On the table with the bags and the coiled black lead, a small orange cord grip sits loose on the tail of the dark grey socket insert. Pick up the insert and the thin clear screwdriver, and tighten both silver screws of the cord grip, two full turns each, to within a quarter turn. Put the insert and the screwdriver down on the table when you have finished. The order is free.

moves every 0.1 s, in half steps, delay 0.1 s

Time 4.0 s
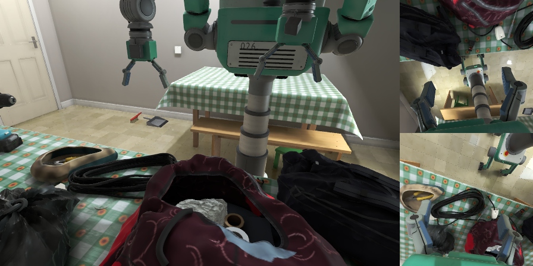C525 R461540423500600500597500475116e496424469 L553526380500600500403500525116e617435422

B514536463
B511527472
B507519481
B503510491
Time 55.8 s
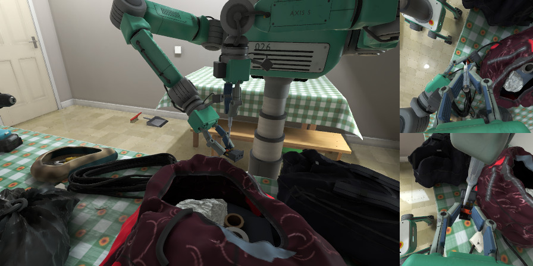C525 R519575385555557439426501433024e443484458 L521547386500600500550500413011e606489382

R503496503499504501500 L504496502499392501500e496492504
R503496503499504501500 L501496501500390500500
R503498500500506500500 L503498500500390500500e493492507
R503498500 L503498500500390500500
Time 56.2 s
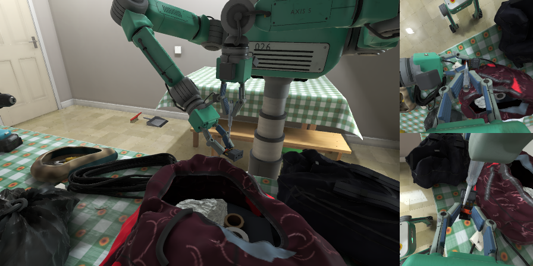C525 R519575385553557438424500435024e445482457 L521547385500600500593499464011e606486383

R503496503500504500500 L503498503500390500500e497494505
R503496503500506500500 L503496503500390500500
R503496500500506500500 L503496503499390501500e494494505
R503496500501504501500 L503496500499390501500
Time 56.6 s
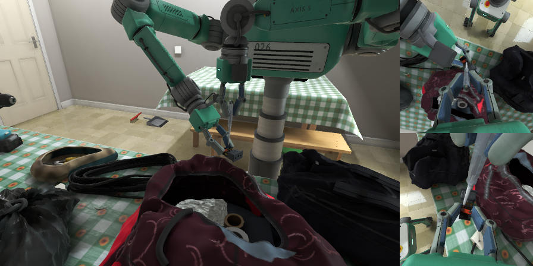C525 R519575385551557436421501438024e446481455 L521547386500600500591500540011e606483384

R503496503501504501500 L504498502500390500500
R503496503499504501500 L504496502500390500500e494488508
R503496503499506501500 L503496503500390500500
R503498500500506500500 L504498502500390500500
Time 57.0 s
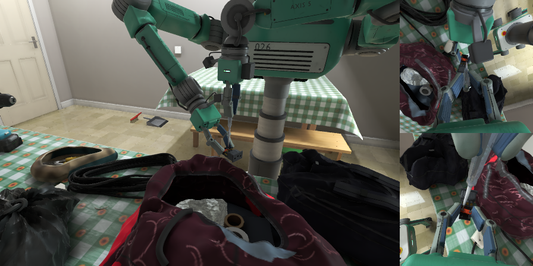C525 R519575386549557434420500440024e448479454 L521547386500600500536500593011e605480385

R504498502500504500500 L503498500499390501500e492488510
R503496503500504500500 L504498502499390501500
R501496501500504500500 L504496502501390501500
R503496500500504500500 L504496502501390501500e491486511
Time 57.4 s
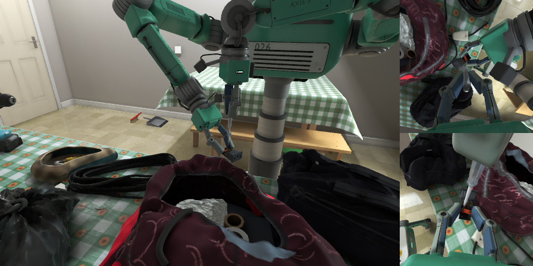C525 R519575386547557433418500443024e449479453 L521548386500600500459500591011e605475388

R504496502500504500500 L501496501500390500500
R504496502500506500500 L503498503500390500500e488488514
L503496503500390500500
R503496503499504501500 L504498502500390500500e489486515
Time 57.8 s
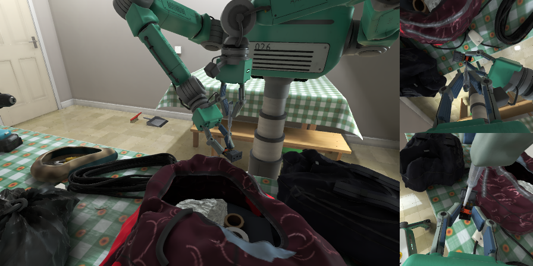C525 R519575386544557431416501446024e450478452 L521548386500600500407500536011e603471390

R501496501499506501500 L503496500499390501500
R501498501500506500500 L504498502500390500500e488484519
R504498502500504500500 L503496503500390500500
R504496502500504500500 L501496501500390500500e486486520
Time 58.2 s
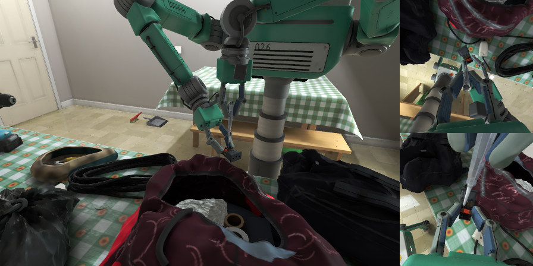C525 R519575386542557429414500449024e451477451 L521548386500600500413500450011e602466395

R503496503500504500500 L501496501499390501500
R501496501500504500500 L504498502499394501500e486486520
L504498502500408500500
R503496500500502500500 L503496500500426500500
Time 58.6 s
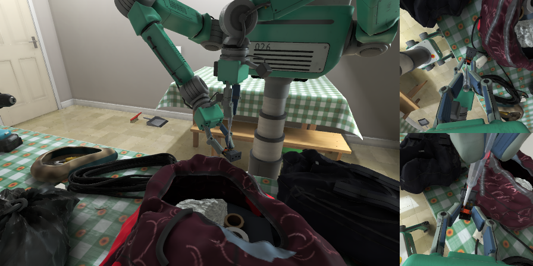C525 R519575386540557428413500451024e452477450 L521548386500600500463500407011e599462399

L503498500500458500500
hold
R503498503 L503500503500498500500
hold
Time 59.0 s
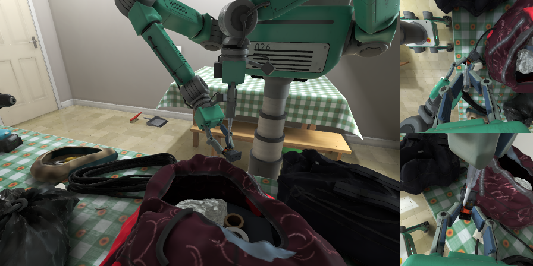C525 R519575386540557428412501452024e452477450 L521548386500600500488500401011e598461401

hold
L504496502
R503496500
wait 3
L503500503
L503502503
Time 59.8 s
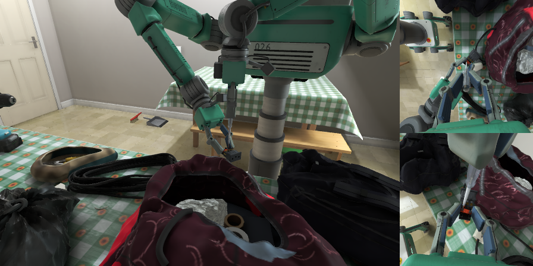C525 R519575386540557428412501452024e452477450 L521548386500600500488500401011e598461401

L503502503
L503500500
L504500502
hold
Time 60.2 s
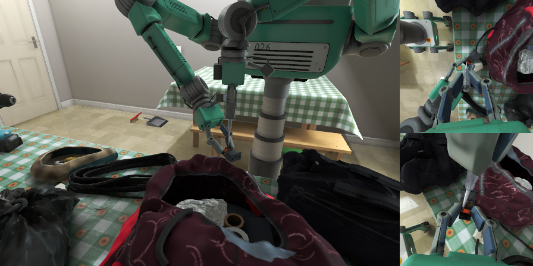C525 R519575386540557428412501452024e452477450 L521549386500600500488500401011e598461401

L504498504
hold
hold
hold
